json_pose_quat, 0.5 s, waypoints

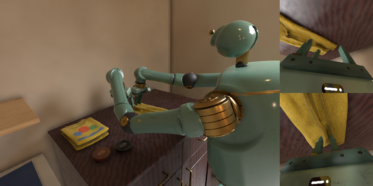R 658 19 56, 20 5 -98, -8 100 4, 22. L 633 145 97, 15 -34 -93, 91 42 -1, 88. Base. Camera -73 672 487, 69 -64 -35, -70 -72 -6
{"right": {"position": [0.658, 0.019, 0.056], "rotation": [0.100, -0.040, 0.994, 0.023], "gripper": 0.022}, "left": {"position": [0.633, 0.145, 0.097], "rotation": [0.158, 0.527, 0.829, -0.105], "gripper": 0.088}, "base": [0.000, 0.000, 0.000]}

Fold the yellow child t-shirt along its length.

{"right": {"position": [0.660, 0.006, 0.065], "rotation": [0.105, -0.120, 0.987, 0.030], "gripper": 0.061}, "left": {"position": [0.639, 0.130, 0.099], "rotation": [0.150, 0.518, 0.837, -0.096]}, "base": [0.000, -0.001, 0.000]}
